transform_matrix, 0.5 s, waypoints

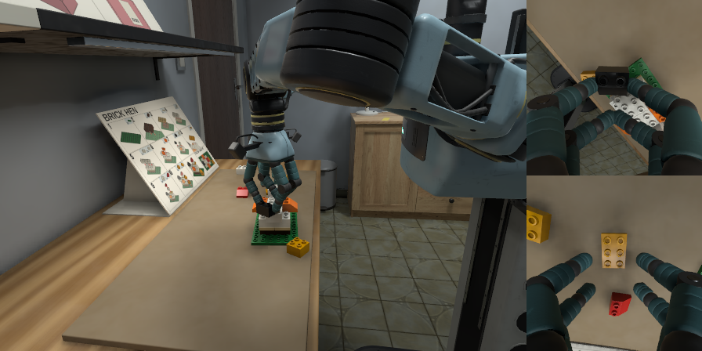R 445 -154 858, 0 0 -100, -27 96 0, 44, tips 19 -30 131, 19 30 131, -19 30 131, -19 -29 131. L 384 131 915, -4 2 -100, 84 -54 -5, 24, tips 19 18 129, 19 -22 131, -19 -4 125, -19 5 125. Base. Camera 285 691 1157, 19 -93 -32, -98 -19 -4
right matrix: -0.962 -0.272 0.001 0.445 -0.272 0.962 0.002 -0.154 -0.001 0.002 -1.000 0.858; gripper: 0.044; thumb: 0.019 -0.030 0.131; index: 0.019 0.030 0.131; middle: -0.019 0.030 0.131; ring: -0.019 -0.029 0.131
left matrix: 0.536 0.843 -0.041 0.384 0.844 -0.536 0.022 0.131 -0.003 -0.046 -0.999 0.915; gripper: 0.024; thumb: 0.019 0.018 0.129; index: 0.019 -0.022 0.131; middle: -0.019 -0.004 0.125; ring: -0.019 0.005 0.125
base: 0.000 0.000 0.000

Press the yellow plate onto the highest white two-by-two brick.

right matrix: -0.962 -0.273 0.002 0.445 -0.273 0.962 0.000 -0.155 -0.002 -0.001 -1.000 0.856; index: 0.019 0.031 0.131; middle: -0.019 0.029 0.131; ring: -0.019 -0.030 0.131
left matrix: -0.107 0.993 -0.057 0.393 0.994 0.107 -0.004 0.079 0.002 -0.058 -0.998 0.915; gripper: 0.009; thumb: 0.019 -0.022 0.102; index: 0.019 0.034 0.077; middle: -0.019 0.033 0.086; ring: -0.019 -0.033 0.085
base: 0.000 0.000 0.001
